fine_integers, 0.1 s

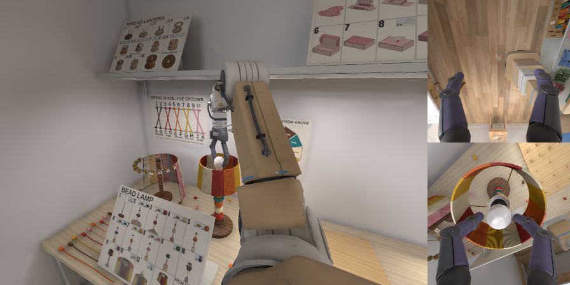R 263 -693 349, -1 0 -100, -78 62 0, 54, tips 0 -36 146, 0 35 146. L 436 362 351, 0 0 -100, 0 -100 0, 126, tips 0 75 146, 0 -74 147. Base. Head -69 19. Camera 53 -89 650, 34 -88 -33, -93 -36 0
26288,-69279,34878,13622,-28239,-20,5404,0,-3581,14568,0,3483,14619,43582,36159,35135,-31413,-1,38,12610,0,7455,14602,0,-7406,14654,0,0,0,-11995,3302

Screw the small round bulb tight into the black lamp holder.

26306,-69344,34899,19890,-24343,-8,5424,0,-3583,14569,0,3578,14621,43567,36160,35141,-31413,0,44,12610,0,7455,14602,0,-7406,14654,12,2,0,-11995,3330
